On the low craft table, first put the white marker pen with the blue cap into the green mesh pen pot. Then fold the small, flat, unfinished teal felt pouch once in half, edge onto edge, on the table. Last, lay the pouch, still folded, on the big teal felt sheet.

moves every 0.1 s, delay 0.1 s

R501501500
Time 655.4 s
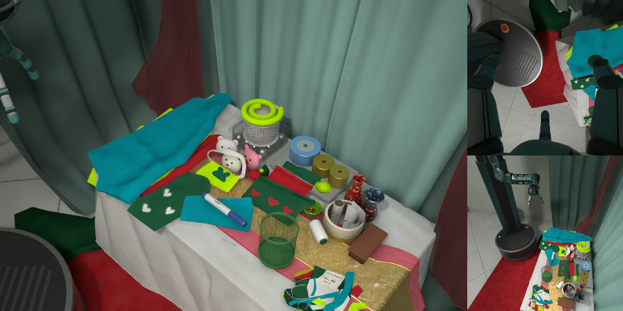C544 R382644448500600500600500503148t500416653i573542653m427542653e362578397

R510503499502499497500t500506500i495497500m505497500
R525505497505496493500t500512500i490494500m510494500
R540507495508494489500t500511500i490494500m510494500
R549509494510492485500t500509500i491495500m509495500
R554509494510491483500t500506500i491495500m509495500
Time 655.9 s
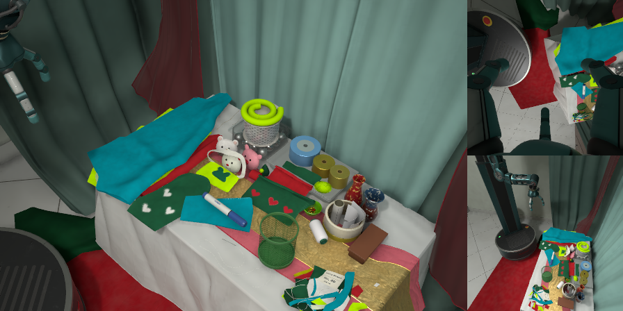C544 R394646447512599509599488508128t500428653i562536653m438536653e362579396

R555507494509490484500t500505500i491495500m509495500
R555502495508486485500t500505500i491495500m509495500
R554497494506482487500t500507500i491495500m509495500
R555490494502478489500t500508500i491495500m509495500
R554484495499474492500t500508500i490494500m510494500
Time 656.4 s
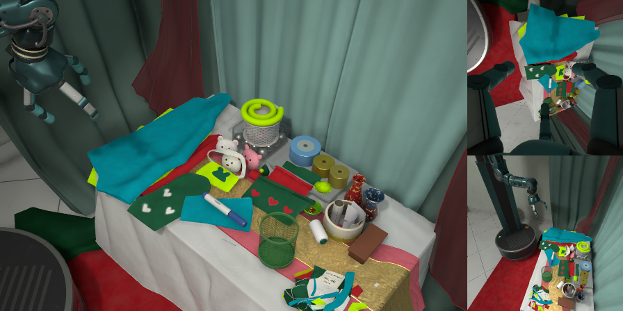C544 R423646444531591529587461528101t500437653i549529653m451529653e366578396

R551478496495471495500t500508500i490494500m510494500
R546475496492470497500t500508500i490494500m510494500
R543472497491469497500t500508500i490494500m510494500
R542472497491469498500t500509500i489494500m511494500
R542472497490469498500t500512500i489494500m511494500
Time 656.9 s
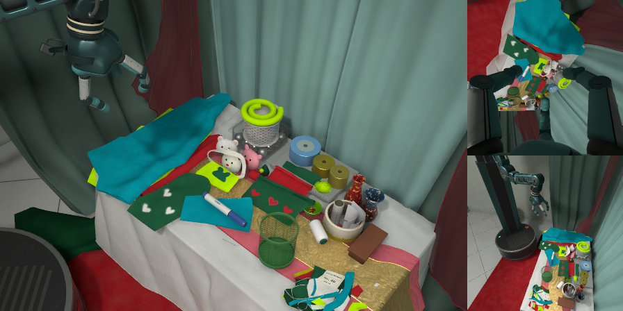C544 R447633441521592534556460573071t500450653i535520653m465520653e386572405

R542472498490470498500t500512500i495497500m505497500
R542472498490470498500t500513500i495497500m505497500
R542472497490469498500t500503499i497498499m503498499
R541472497491469498500t500508497i487492495m513492495
R542472498491469498500t500504500i499500500m501500500
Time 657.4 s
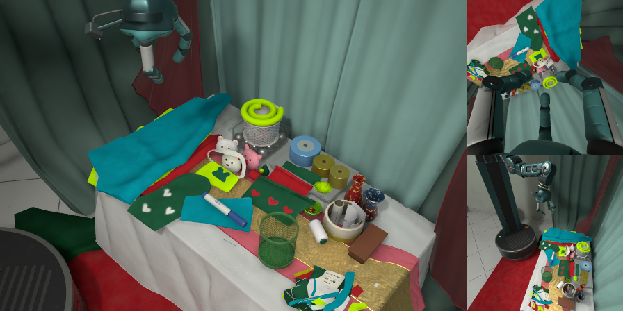C544 R469617439507597525506475597046t500465652i525515652m475515652e406559413

R542472498490470498500
R542472498490470498500t500502501
R542473498491469498500
R542473498491469498500
R539475498491472498500
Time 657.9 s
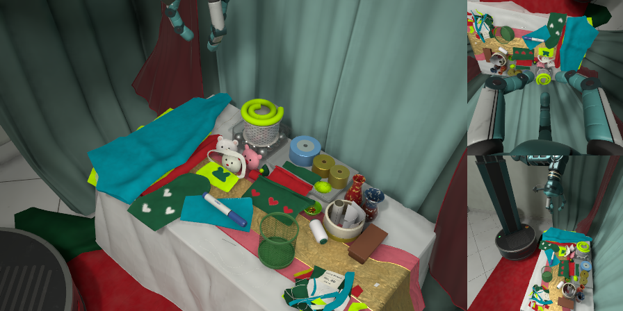C544 R489601437499600510452491587042t500470652i525514653m475514653e422540420

R533479499493477498500
R523488500495485499500
R513497500498493499500
hold
hold
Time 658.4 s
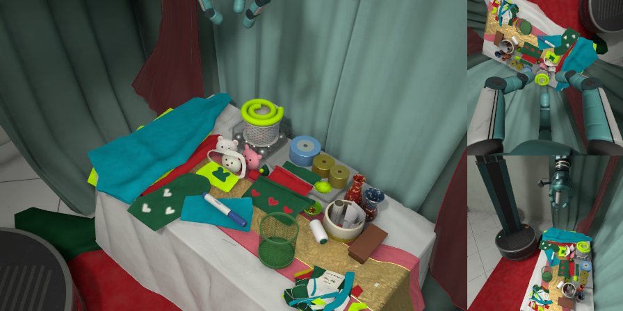C544 R500593435500600500428500569042t500470652i525514653m475514653e430524422

hold
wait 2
R505502502
Re497514500
Re496523500
Re495527500
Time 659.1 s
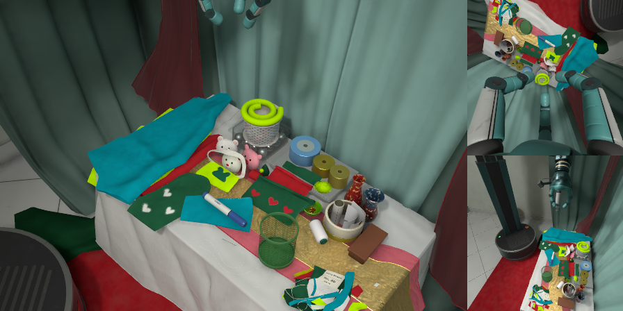C544 R500593436500600500428500570042t500470652i525514653m475514653e429526422

Re496526500
R503502501e497526500
Re497525500
R503502501e498522501
Re498519501
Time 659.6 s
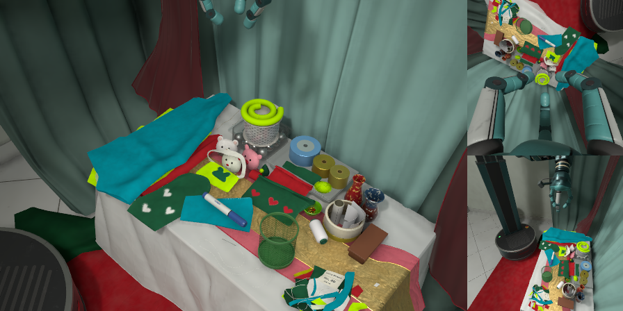C544 R500593436500600500428500570042t500470652i525514653m475514653e429537422

Re498515501
R503503501
hold
hold
hold
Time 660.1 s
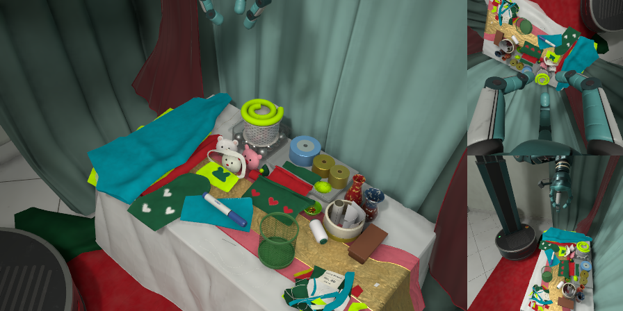C544 R500593436500600500428500570042t500470652i525514653m475514653e429541422

R503505500e498509500
R503508500e498513500
R503511501e498516500
R503514501e498519501
R503518501e498522501
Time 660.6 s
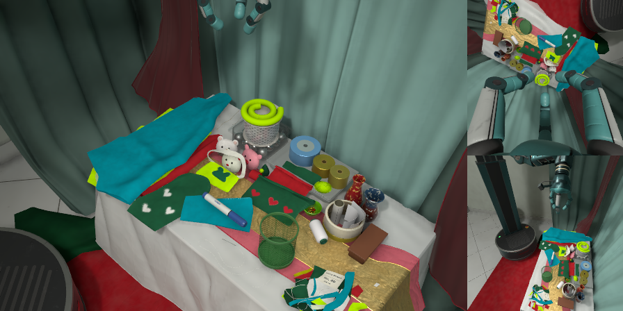C544 R500596436500600500428500570042t500470652i525514653m475514653e429543422

R503521501e497525500
R503523501e497526500
R503526501e497527500
R503528500e497527500
R503526500e497526500
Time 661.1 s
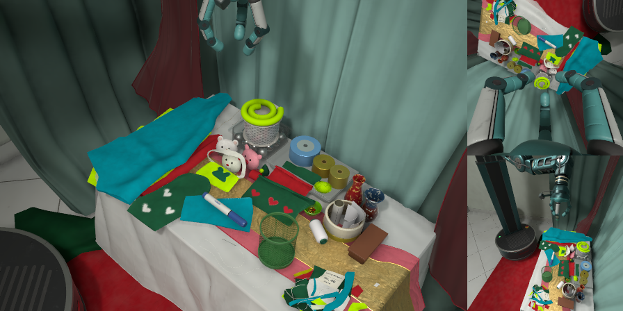C544 R500607436500600500428500570042t500470652i525514653m475514653e429553422

R503522501e497525500
R503521501e497525500
R503522501e497525500
R503522501e498525500
R503522501e497526500
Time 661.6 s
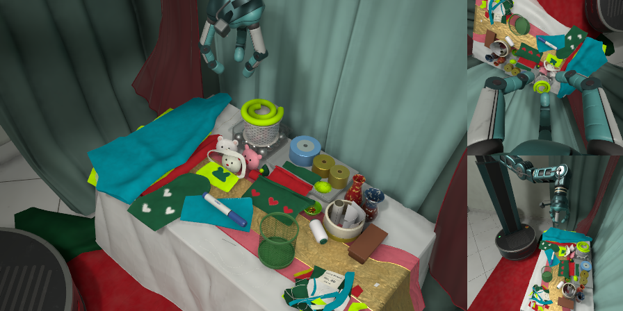C544 R500618436500600500428500570042t500470652i525514653m475514653e429564422

R503521501e497526500
R502523500e497527500
R502521500e497525500
R503521500e498524500
R503521501e498524501
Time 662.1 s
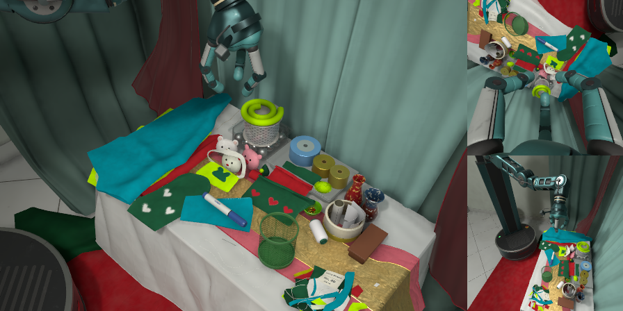C544 R500629436500600500428500570042t500470652i525514653m475514653e429575422

R503522501e498525501
R502524501e497526501
R502522501e498525500
R503521501e498524500
R503521501e498525500
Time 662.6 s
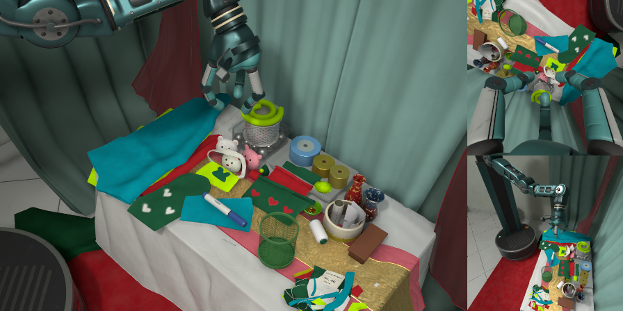C544 R500639436500600500428500570042t500470652i525514653m475514653e429585422

R502522500e498526500
R502521500e498525500
R503521501e498524500
R503523501e498525501
R502523501e498526500
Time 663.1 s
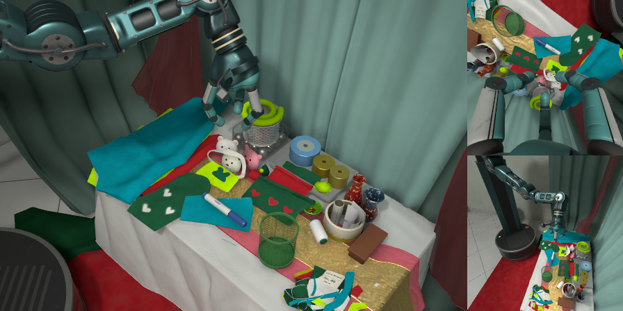C544 R501650436500600500428500570042t500470652i525514653m475514653e429596422

R502523500e498525500
R502522500e498524500
R502520500e498523500
R503519501e498522501
R503520501e498523501
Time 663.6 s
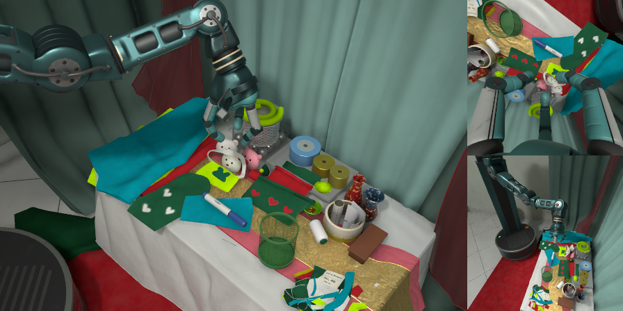C544 R501660436500600500428500570042t500470652i525514653m475514653e429606422

R502523501e498525501
R502523501e498525500
R502522501e498524500
R502521500e498524500
R502521500e498523500
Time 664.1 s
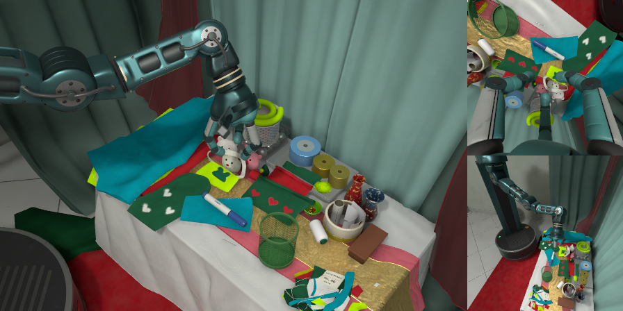C544 R501671436500600500428500570042t500470652i525514653m475514653e429617422

R502520500e498522500
R502519501e498521501
R502519501e498522501
R502520501e499523501
R502522500e499524500
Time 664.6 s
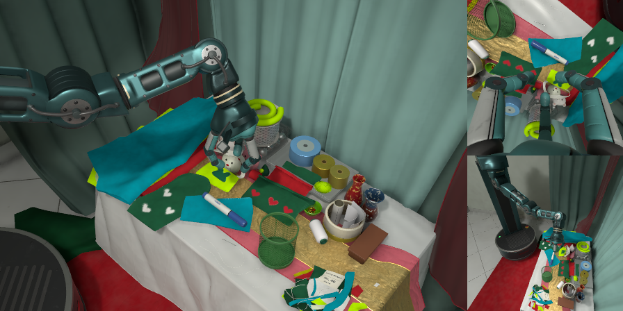C544 R501680436500600500428500570042t500470652i525514653m475514653e429626422

R502521500e498523500
R502521500e498522500
R502519501e499521501
R502518501e499522501
R502514501e499521501
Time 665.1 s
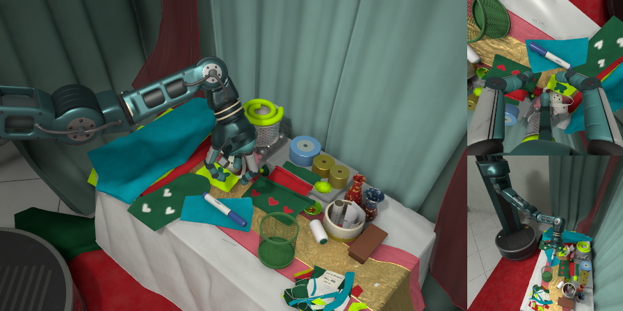C544 R501690436500600500428500570042t500470652i525514653m475514653e429636422

R502510500e499516500
R502507500e499510500
hold
hold
hold
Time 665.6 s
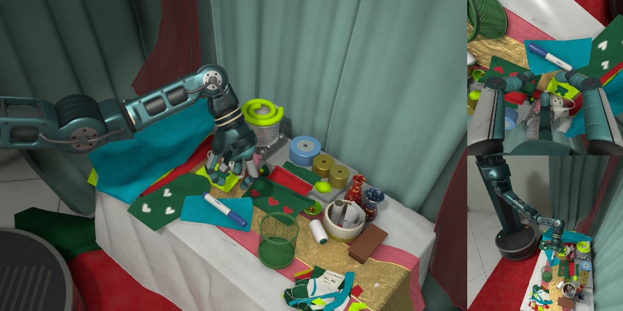C544 R501693436500600500428500570042t500470652i525514653m475514653e429642422

hold
R504512491498500499500
R507523480497500497500
R508531473496500496500
R509532473496499495500
R508531479496499496500
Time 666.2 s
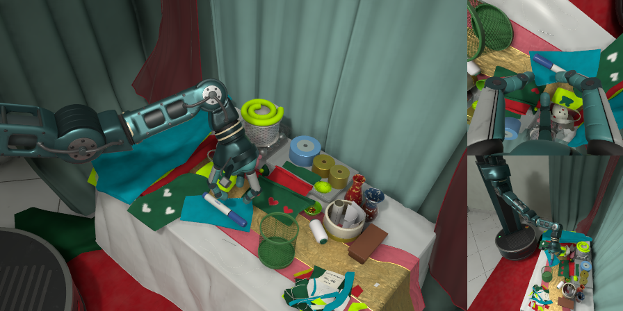C544 R502700429503600497428505570042t500470652i525514653m475514653e428647419

R506529487
R504524494499500499500
R504520497
R503512499
hold
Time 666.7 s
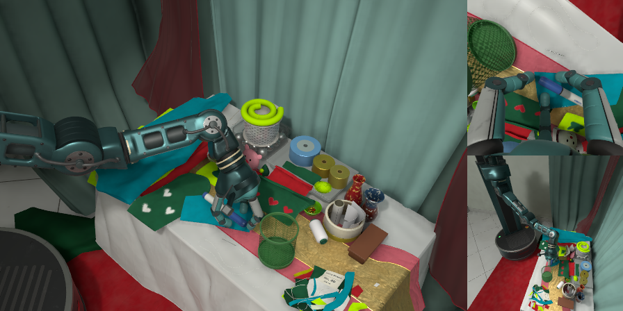C544 R504713422507600493428510569042t500470652i525514653m475514653e427650416

hold
hold
hold
Ri492496501m508496501
hold
Ri492495501m509495501
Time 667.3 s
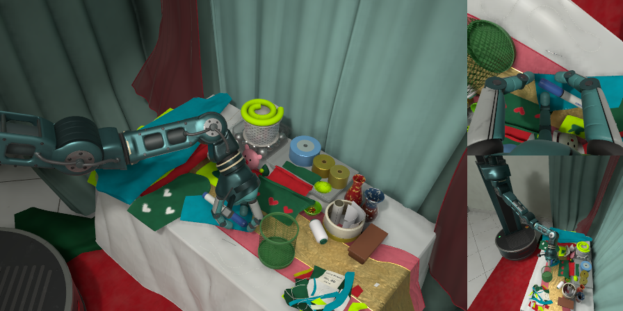C544 R504714421507599493428510569038t500470652i522513654m478513654e427650416

Ri490494499m510494499
hold
Ri492495497m508495497
Ri488493495m512493495
Ri485491493m515491493
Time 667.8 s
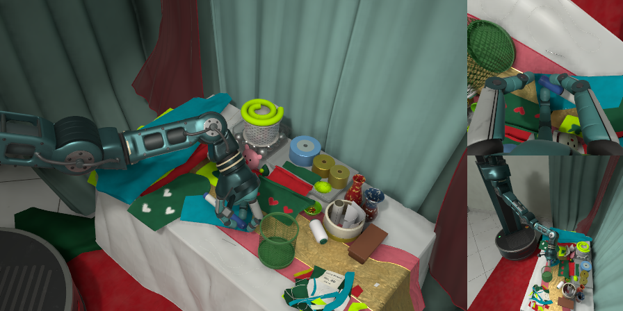C544 R504714421507599493428510569025t500471652i514508654m486508654e427650416

Ri485491492m515491492
Ri483490490m515491491
Ri483490491
hold
hold
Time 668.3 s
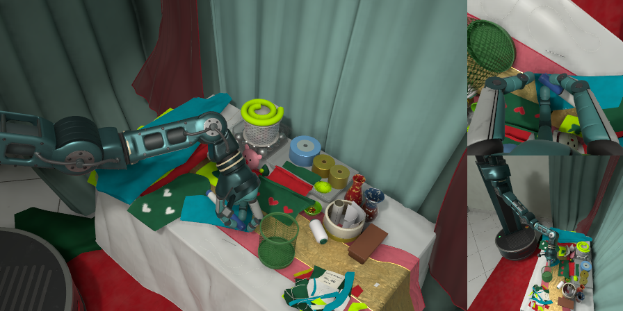C544 R504714422507599493428510569023t500471652i515509655m489506653e427650416

hold
R502491501
R501478502
R502467501499500498500
R504464498497500497500
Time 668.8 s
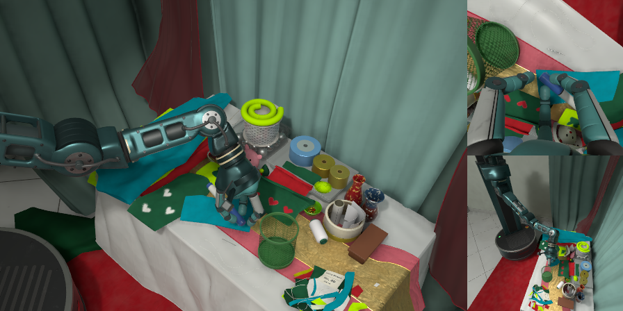C544 R504707422508599493428511569023t500471652i515509655m490506652e426651416

R509465491493500493500
R515468485489500489500
R518473482487501487500
R520474482487500487500
R519475482487500487500
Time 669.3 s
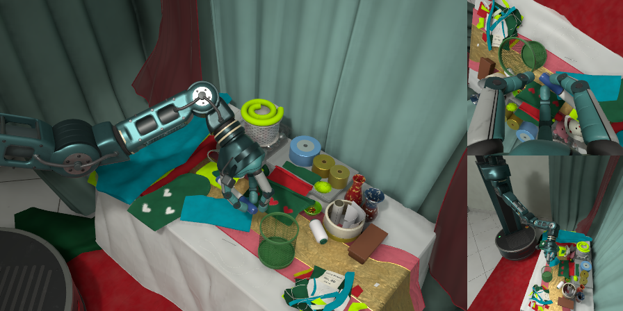C544 R511689415524594476432534565023t500471652i515509655m490506652e425653416

R518477482487500486500
R516478485487500486500
R513479488487500486500
R511480490487500486500
R509482491487500487500
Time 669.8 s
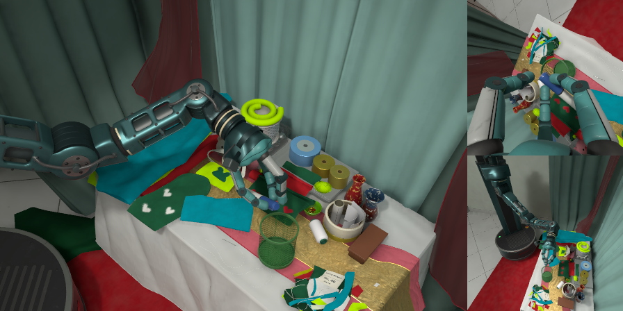C544 R519675406546577456444564553023t500471652i515509655m490506652e424654417

R508483493487500487500
R507483494487500486500
R507484495487500486500
R508484495488500486500
R509489493488500487500
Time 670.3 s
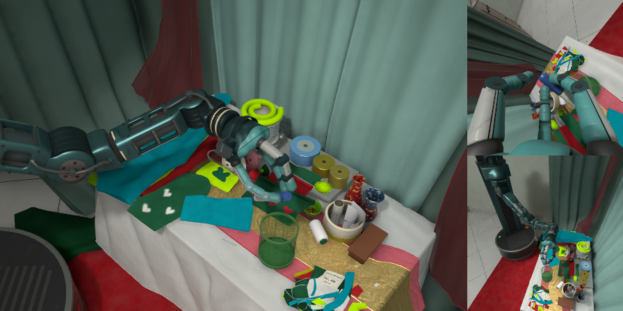C544 R523664402562552441463586536022t500471652i515509655m490506652e421658417

R511494491487501487500
R512501490488501488500
R512505491490500490500
R508506494495499494500
hold
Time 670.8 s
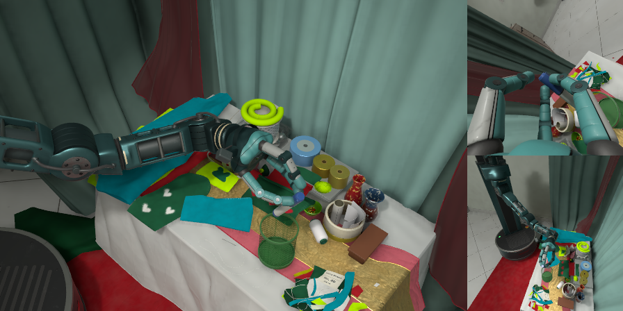C544 R528662397569525433481597517022t500471652i515509655m490506652e424655416

R502502501500500500500
R502502501
hold
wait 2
R502505500
R502511500e498512500
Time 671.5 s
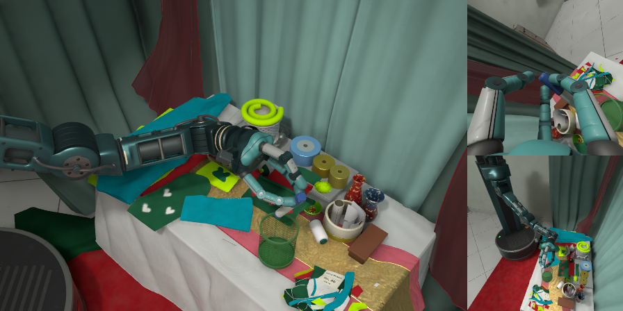C544 R528661397570524433482597517022t500471652i515508655m490506653e425654416

R503520501e498520500
R503527501e499525500
R503530501e499523500
R502527501e499523500
R502524501e498524500
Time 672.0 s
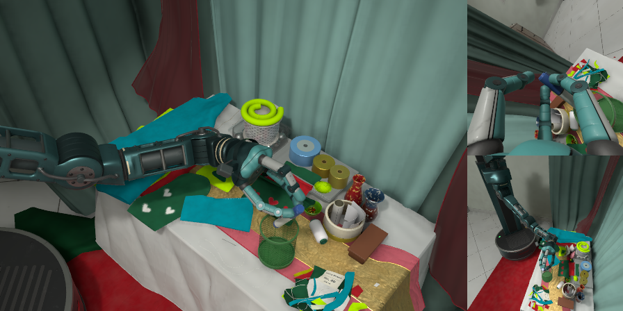C544 R528671397570525433482597517022t500471652i515508655m490506653e425661416

R502521501e498525500
R502519500e497526499
R502512500e497523499
Re497514499
hold
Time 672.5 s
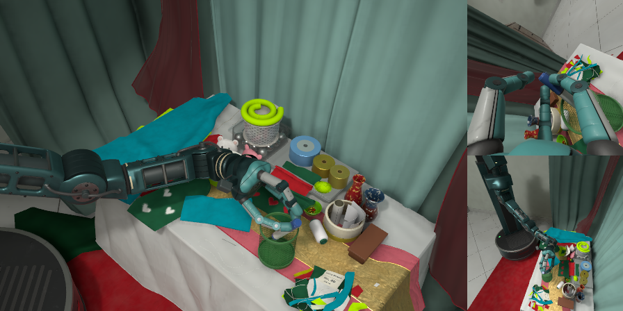C544 R528680397570524433482597517022t500471652i515508655m490506653e425672416

R502503501
hold
hold
R501506501
R499512503
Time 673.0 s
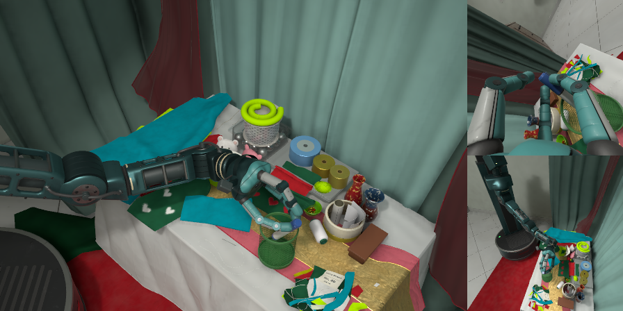C544 R528680397570524433482597517022t500471652i515508655m490506653e425673416

R498516505
R498517505
R499513503
hold
hold
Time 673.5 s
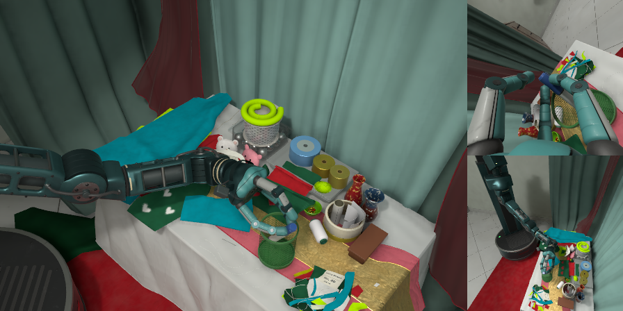C544 R526686398570524433482597517022t500471652i515508655m490506653e424672417

hold
hold
Ri484491492m499500500
Ri492496496
Ri501500500
Rt500499500i502501500
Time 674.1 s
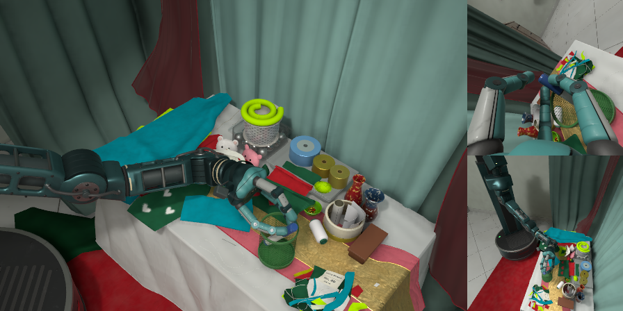C544 R526686398570525433482597517023t500471652i513508655m487507653e424673417

Rt500498500i503502500m501500499
Rt500497500i503502500m499500499
Rt500496500i503502500m497501500
Ri504503499m495503500
Rt500499500i506504498m490505500
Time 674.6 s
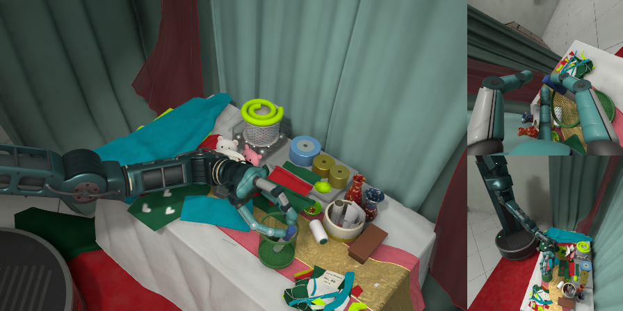C544 R526686398570525433482597517030t500467652i518510655m486508653e424672417

Rt500502500
Rt500504500
R497499506t500504500
R488492514t500504500
R481489520503499503500t500504500
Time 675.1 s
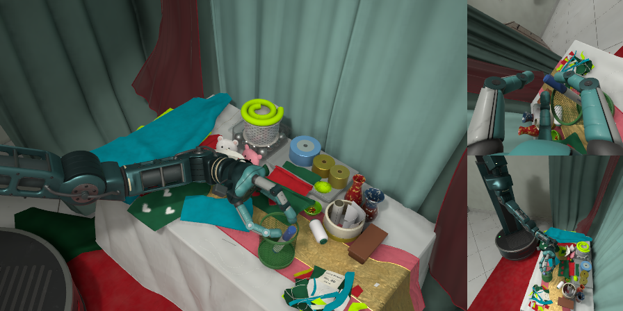C544 R525685400570525433482597517039t500470652i523513653m478513652e423674417

R478489523506497508500i500500499
R477491522509495512500
R478494521513494516500
R479497519515492519500
R480501517515491521500
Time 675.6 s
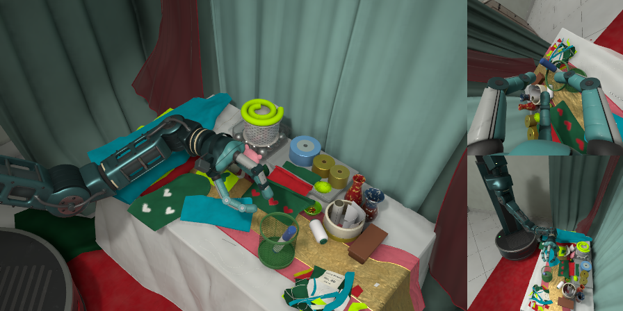C544 R513681412567548444462588530036t500473652i523513652m478513652e412686419

R479506517513490522500
R478509517512490522500
R477512516511489522500
R477515514510488523500
R476517514509487523500
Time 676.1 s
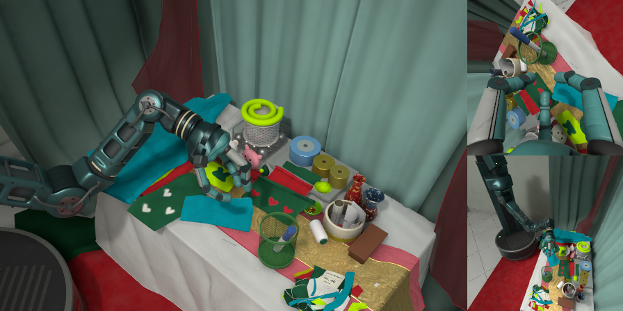C544 R500685421550582470427558537036t500474652i523513652m478513652e411686419

R475518514509487523500
R475520513508487523500
R475520513508487523500
R477520513508488522500
R480517512507490519500
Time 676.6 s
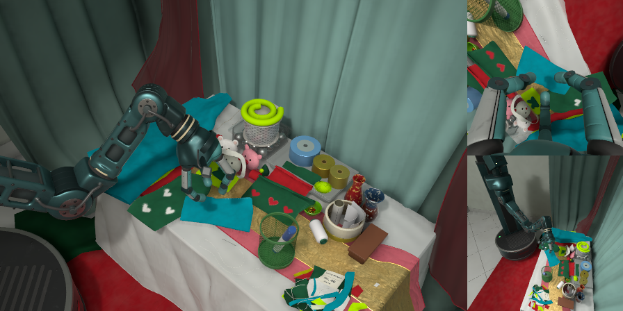C544 R486695429517598492404518522036t500474652i523513652m478513652e414685417

R485513509506492515500
R492508504
hold
hold
hold
hold
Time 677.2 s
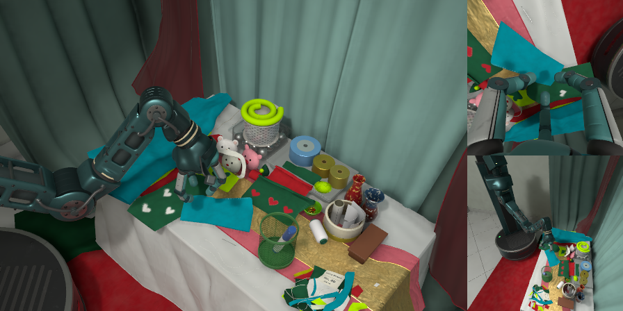C544 R480699432500600500401500514036t500474652i523513652m478513652e416684415

hold
R502503500
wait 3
Rt500481500i492495501m509495500
Rt500473503
Rt500473502i491495501m509495500
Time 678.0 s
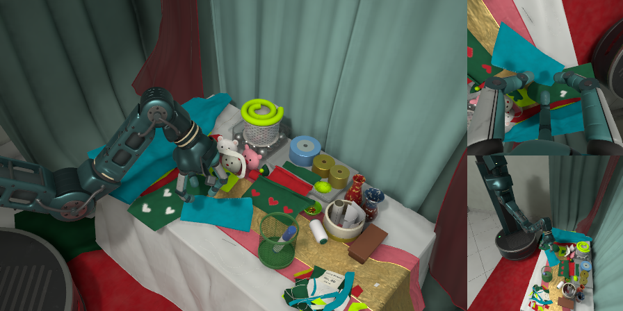C544 R480699432500600500401500514038t500464653i520512653m481511653e416684415

Rt500481501i494496500
Rt500485500i496498499
Rt500488500
Rt500491500
Rt500492500
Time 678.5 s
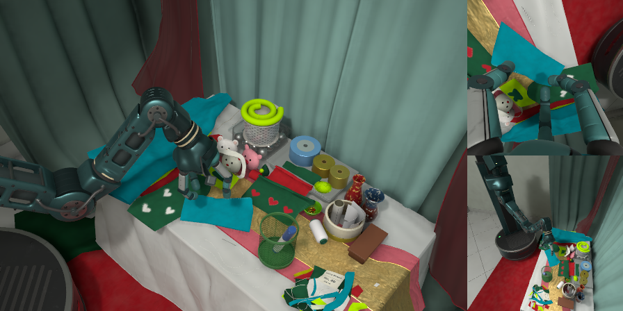C544 R480699432500600500401500514047t500434655i512507652m488507653e416684415

Rt500492500
Rt500492499
Rt500492499
Rt500492499
R501503501t500493499
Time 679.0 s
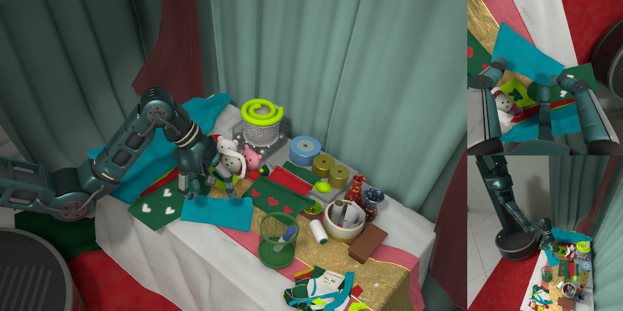C544 R480699432500600500401500514055t500421654i512507652m488507653e416684415

R503513501500500502500t500492498
R505524502
R506529502500500502500
R505528502501500502500
R504523501
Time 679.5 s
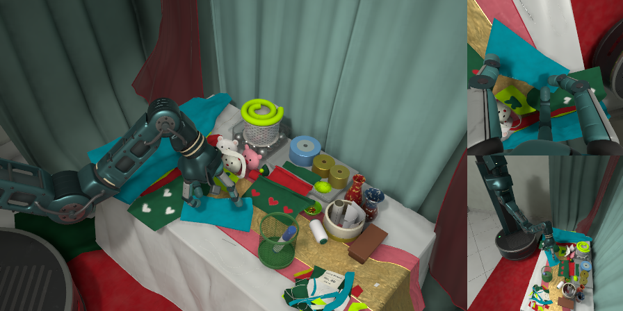C544 R482708433497600500401497514061t500412652i512507652m488507653e415685414

R502518501500500501500
R501514500
R501512500
R501509500
hold
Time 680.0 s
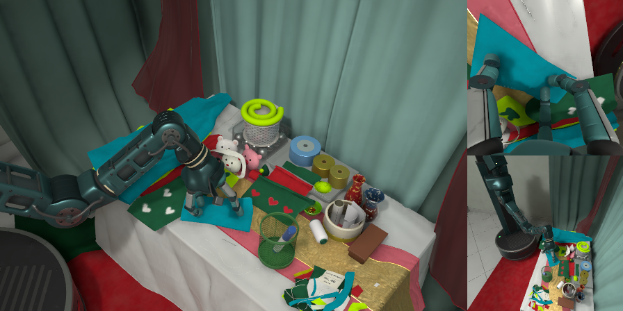C544 R482716433496600500401496514061t500412652i512507652m488507653e413687413

hold
R501506500
R501507500
R500507500
hold
